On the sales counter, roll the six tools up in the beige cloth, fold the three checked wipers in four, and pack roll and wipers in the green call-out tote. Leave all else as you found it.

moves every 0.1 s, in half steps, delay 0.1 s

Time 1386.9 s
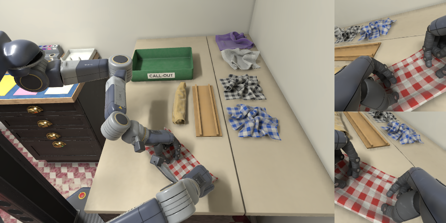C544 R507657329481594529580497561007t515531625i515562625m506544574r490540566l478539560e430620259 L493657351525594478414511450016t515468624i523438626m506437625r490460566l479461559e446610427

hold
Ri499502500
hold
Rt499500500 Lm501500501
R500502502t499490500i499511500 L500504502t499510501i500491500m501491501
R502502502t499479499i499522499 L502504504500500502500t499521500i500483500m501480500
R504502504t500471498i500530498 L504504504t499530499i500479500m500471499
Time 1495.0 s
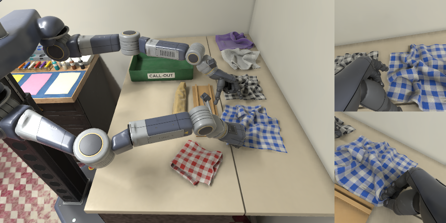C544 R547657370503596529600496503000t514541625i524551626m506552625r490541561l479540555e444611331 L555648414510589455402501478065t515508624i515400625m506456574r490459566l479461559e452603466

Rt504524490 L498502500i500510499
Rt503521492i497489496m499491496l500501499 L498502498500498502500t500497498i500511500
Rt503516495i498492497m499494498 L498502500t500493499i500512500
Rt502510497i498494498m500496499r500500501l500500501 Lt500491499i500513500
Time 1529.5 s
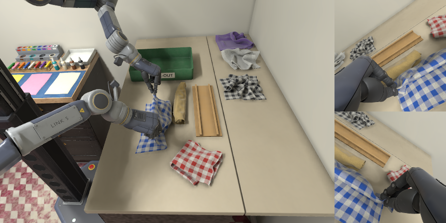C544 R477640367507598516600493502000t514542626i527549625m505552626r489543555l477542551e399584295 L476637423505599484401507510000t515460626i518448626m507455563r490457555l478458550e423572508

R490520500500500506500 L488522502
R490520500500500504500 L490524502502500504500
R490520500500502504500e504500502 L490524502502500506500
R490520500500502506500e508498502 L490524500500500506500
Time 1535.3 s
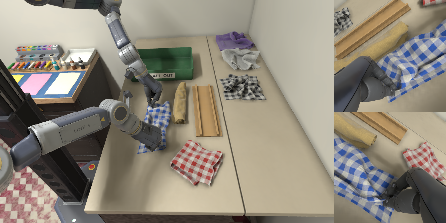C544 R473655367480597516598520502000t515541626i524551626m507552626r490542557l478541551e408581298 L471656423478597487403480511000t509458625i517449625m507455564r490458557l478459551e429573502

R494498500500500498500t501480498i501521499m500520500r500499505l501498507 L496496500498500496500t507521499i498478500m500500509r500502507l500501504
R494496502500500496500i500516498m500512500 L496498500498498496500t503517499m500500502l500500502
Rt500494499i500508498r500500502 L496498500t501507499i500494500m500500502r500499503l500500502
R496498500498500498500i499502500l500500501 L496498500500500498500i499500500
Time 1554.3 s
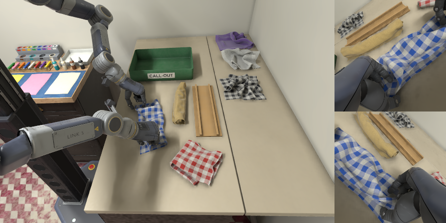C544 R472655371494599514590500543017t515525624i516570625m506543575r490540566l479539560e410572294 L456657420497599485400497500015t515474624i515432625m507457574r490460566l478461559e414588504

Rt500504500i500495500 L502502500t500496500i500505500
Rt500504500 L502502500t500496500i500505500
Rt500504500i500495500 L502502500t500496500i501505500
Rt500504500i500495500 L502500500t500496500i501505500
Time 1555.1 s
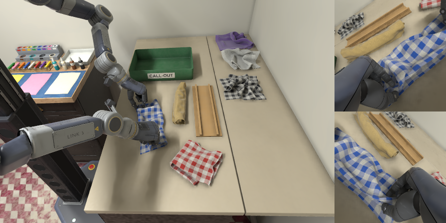C544 R472655371494599514590500543004t515533624i516560626m506543575r490540566l479539560e410572294 L458657420497599484400497500001t515466624i516443626m507457574r490460566l478461559e414588504

Rt500505500i500494500 L502500500t500495500i500505500
R498500500t501505500i501494500 L502500500t501495500i501505500
Rt500505500i501494499 L502500500t500493500i501506499
Rt500505500i501493498 L502500500t500491499i501506498
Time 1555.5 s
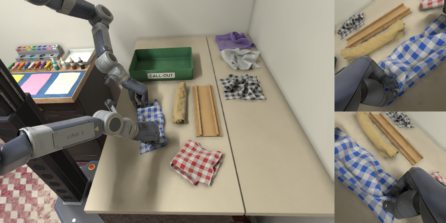C544 R472655371494599514590500543000t515538625i516554626m506543575r490540566l479539560e410572294 L459657420497599484400497500000t515464625i516447626m507457574r490460566l478461559e414587503

Rt500506500 Lt500493499i500504499
Rt500508499i500498499 L500502502t502480492i503518493m500500499r500500499l501500499
Rt502517493i503485494m500500498r500500498l500500499 Lt504465484i506531484m500500497r500500497l501500497
Rt504531485i506470485m500500497r500500497l501500497 Lt506457476i509539475
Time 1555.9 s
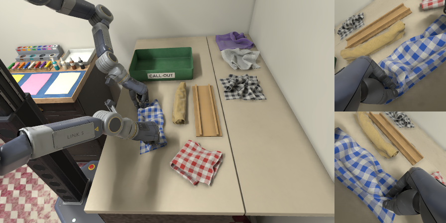C544 R472655371494599514590500543000t515540626i516554626m506543574r490540566l478539559e410572294 L459657420497599484400497500000t514463626i517449626m507457573r490460565l479461558e415587503

Rt506540476i509460475 Lm500500497r500500497
Rm500500497r500500497l501501497 Lm500500497r500500497l501500498
R498500502i508462476m500500497r500500497l501501497 Lm500500497l501499498
Rm500500497 Lm500500497r500500497l500499498
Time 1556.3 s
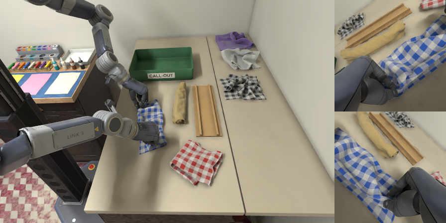C544 R471655371493599514590500543000t514540625i517551625m506543571r490540563l479539556e410572294 L459657420497599484400497500000t514462626i517449625m507457569r490460562l479461555e415587503

Rt507540478m500500497r500500497l500500498 Lm500500497r500500497l500500498
Rt507539478m500500497r500500497l500500498 Lm500500497l500500498
Rm500500497l500500498 Lm500500497r500499497l500499498
Rm500500497r500501497l500501498
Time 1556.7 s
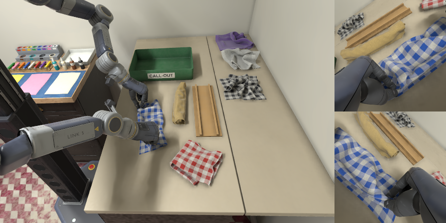C544 R471655371493599514590500543000t513540625i517551625m506543567r490540559l479540553e410573294 L459657420497599484400497500000t514462626i517449625m507457566r491460559l479460553e415587503

R498500500t508540478m500500497 Lm500499498l500499499
Rl500501499 Lr499499499l500499499
Rm500501498r500501499l500501499
Lm500499499r499499499
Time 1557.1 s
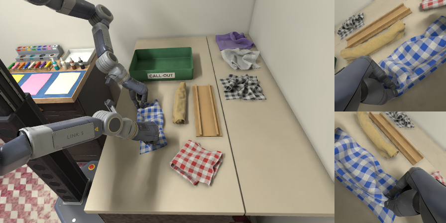C544 R471655371494599514590500543000t511541624i517550625m506544564r490541557l478541551e409573294 L459657420497599484400497500000t514462626i517449625m507456563r490459557l478458551e415587503

Rr500501499 Lr500498499
R500500502m500501499r499501499
hold
Rr499502499
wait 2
R498498500 L498498502
R498494500500502500500 L500496502502498498500
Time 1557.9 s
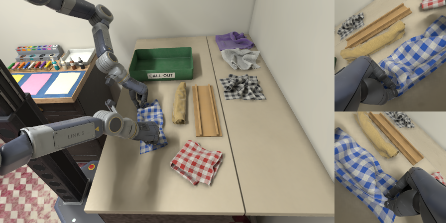C544 R472656371494599514590500543000t511541624i517550625m506545562r489543556l478542551e410573294 L459657420497599484400497500000t514462626i517449625m507455563r490457556l478458551e415587503

R500492500 L500492504
R500488500500504500500 L500486504500498498500
R500484502500506500500 L502482506
R500484502500506500500 L502480506500498498500
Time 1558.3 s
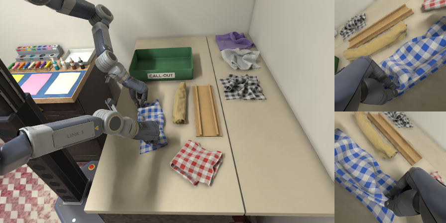C544 R472654371494599514591500541000t511541624i517550625m506545562r489543556l478542551e409573294 L460655421498599485400498499000t514462626i517449625m507455563r490457556l478458551e414587504

R500482502500506500500 L500478506500498498500e506490504
R500480500500506500500 L500478506500498498500e508490504
R502482500500506500500 L504480504500498496500
R506482500500506498500 L506480504500498496500
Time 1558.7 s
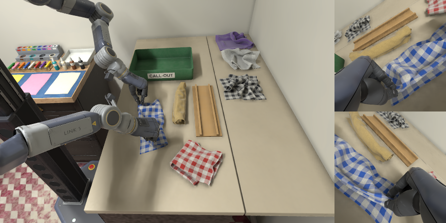C544 R473650371494599515593500536000t511541625i517550625m506545562r489543556l478542551e408573293 L461650422500599485400500497000t514462626i517449625m507455563r490457556l478458551e415585505

R510480502500506496500 L508478506500496498500
R510482502502508498500 L510476506500496498500
R512482502502506496500 L514478507500498496500
R514482503500506496500 L516478507500498494500
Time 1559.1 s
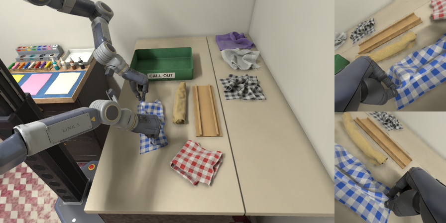C544 R475646371497599516595498532000t511541625i517550625m506545562r489543556l478542551e407574293 L463646423502599485400501495000t514462625i517449625m507455563r490457556l478458551e415584506

R516482503500506496500 L516478507500498494500
R516482505502506494500 L516478507500496496500
R514482503502508494500 L516476507500496496500e510488500
R516480503500508496500 L516476507500498496500
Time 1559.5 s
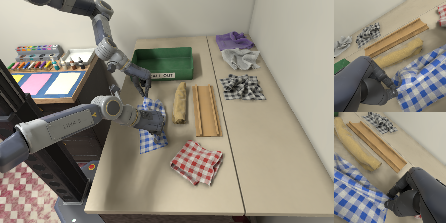C544 R479642372501599517596494527000t511541625i517550625m506545562r489543556l478542551e407576294 L467641425506599485400505492000t514462625i517449625m507455563r490457556l478458551e416582507

R516482503500506496500 L516478507500498494500
R516484503502506494500 L516478507500496494500
R516488505502506494500e510502506 L518478507500496496500
R518488505500506496500e514500507 L520480507500498496500
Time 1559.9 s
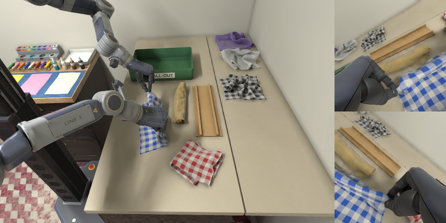C544 R484638373506598518597491522000t511541625i517550625m506545562r489543556l478542551e409577295 L472636426510598486401509490000t514462625i517449625m507455563r490457556l478458551e417581507

R520492503500504496500 L520486507502498494500
R520496505502504496500 L522490507500496494500
R522496505502504494500 L524494505500496496500
R522498503500504494500 L524496505500498496500e510492494
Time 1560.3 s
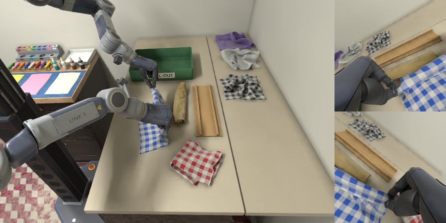C544 R489637374509598518597488519000t511541625i517550625m506545562r489543556l478542551e410579298 L477633428514598486402513488000t514461625i517449626m507455563r490457556l478458551e419580507

R520500503500504496500 L526496505500498494500
R520498505500504496500 L526496507500496494500
R516498505500504496500 L522498507500496496500
R512500502500504496500 L518498505500498496500
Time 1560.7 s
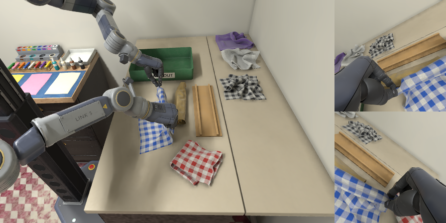C544 R493637374512598518598485516000t511541625i517550625m506545562r489543556l478542551e412580300 L483633429517598487402516486000t514461625i517449626m507455563r490457556l478458551e420579506

R510498500 L512498502
R504498502 L506498500500500498500
hold
R498500500
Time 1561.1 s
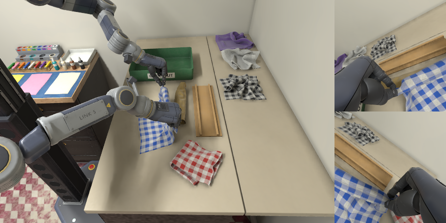C544 R496637375514597518598483515000t511541625i517550625m506545562r489543556l478542551e413581301 L486632430519597487403517485000t514461625i517449626m507455563r490457556l478458551e420579506

hold
hold
hold
R498498500
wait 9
Li509539475
hold
hold
hold
R498500500 L500500502
R500502500 L502504502
R502506500 L504508502500500502500
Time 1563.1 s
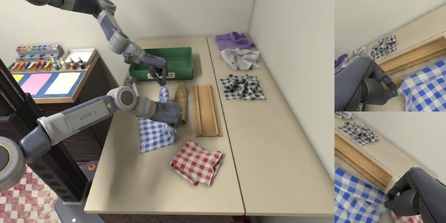C544 R496637375514597518598483515000t511541625i517550625m506545562r489543556l478542551e413581301 L487633430519597487403518485000t514461625i517448626m507455563r490457556l478458551e420580506

R502508500502500502500 L506512502
R502510502500500504500 L510514502500500502500
R502512500500500504500 L510516502500500504500e510494496
R498510498500500506500 L504514502498500506500
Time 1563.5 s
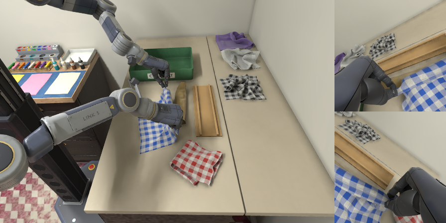C544 R497640375512598518598486515000t511541625i517550625m506545562r489543556l478542551e414581302 L489636430517598487402515485000t514461625i517448626m507455563r490457556l478458551e421579505

R492506498498498508500 L498510502498500506500
R488504498498498510500 L488508500500502508500
R484504497500498510500e514478497 L480506497500502510500
R480502497498498512500 L478504495500502512500
